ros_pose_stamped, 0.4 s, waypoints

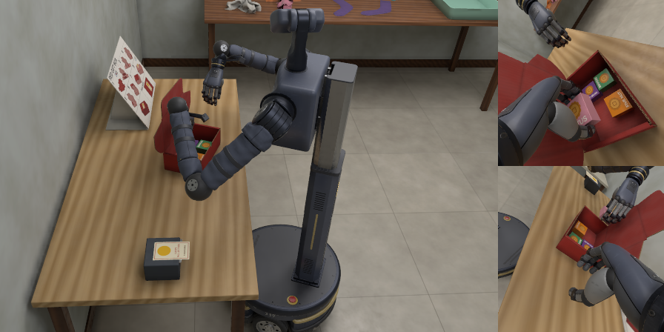R 433 -248 925, 0 2 -100, -2 100 2, 43, tips 15 17 124, 21 76 125, 4 76 125, -13 77 122, -28 78 110. L 452 58 928, 14 2 -99, -7 100 1, 55, tips 16 -11 125, 21 -81 125, 4 -81 125, -13 -81 122, -28 -78 109. Base. Camera -214 1536 2069, 20 -75 -62, -96 -29 4
right_pose: {position: {x: 0.4333, y: -0.2478, z: 0.9251}, orientation: {x: -0.008, y: 1.000, z: 0.012, w: 0.001}}
right_gripper: {position: 0.0434}
right_thumb: {thumb_x: 0.0150, thumb_y: 0.0175, thumb_z: 0.1242}
right_index: {index_x: 0.0210, index_y: 0.0760, index_z: 0.1253}
right_middle: {middle_x: 0.0043, middle_y: 0.0758, middle_z: 0.1249}
right_ring: {ring_x: -0.0126, ring_y: 0.0765, ring_z: 0.1219}
right_little: {little_x: -0.0280, little_y: 0.0783, little_z: 0.1095}
left_pose: {position: {x: 0.4524, y: 0.0577, z: 0.9283}, orientation: {x: -0.033, y: 0.997, z: 0.007, w: 0.068}}
left_gripper: {position: 0.0551}
left_thumb: {thumb_x: 0.0161, thumb_y: -0.0109, thumb_z: 0.1246}
left_index: {index_x: 0.0210, index_y: -0.0810, index_z: 0.1253}
left_middle: {middle_x: 0.0038, middle_y: -0.0811, middle_z: 0.1254}
left_ring: {ring_x: -0.0132, ring_y: -0.0807, ring_z: 0.1216}
left_little: {little_x: -0.0277, little_y: -0.0782, little_z: 0.1090}
base: {forward: 0.0000, left: 0.0000, turn_left: 0.000}

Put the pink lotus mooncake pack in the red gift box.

right_pose: {position: {x: 0.4333, y: -0.2478, z: 0.9250}, orientation: {x: -0.008, y: 1.000, z: 0.013, w: 0.000}}
right_gripper: {position: 0.0432}
right_thumb: {thumb_x: 0.0153, thumb_y: 0.0174, thumb_z: 0.1246}
right_index: {index_x: 0.0209, index_y: 0.0761, index_z: 0.1253}
right_middle: {middle_x: 0.0044, middle_y: 0.0759, middle_z: 0.1249}
right_ring: {ring_x: -0.0126, ring_y: 0.0758, ring_z: 0.1219}
right_little: {little_x: -0.0279, little_y: 0.0785, little_z: 0.1095}
left_pose: {position: {x: 0.4668, y: 0.0354, z: 0.8551}, orientation: {x: -0.027, y: 0.997, z: 0.004, w: 0.068}}
left_gripper: {position: 0.0400}
left_thumb: {thumb_x: 0.0165, thumb_y: -0.0229, thumb_z: 0.1236}
left_index: {index_x: 0.0210, index_y: -0.0742, index_z: 0.1247}
left_middle: {middle_x: 0.0040, middle_y: -0.0777, middle_z: 0.1244}
left_ring: {ring_x: -0.0133, ring_y: -0.0792, ring_z: 0.1215}
left_little: {little_x: -0.0277, little_y: -0.0778, little_z: 0.1090}
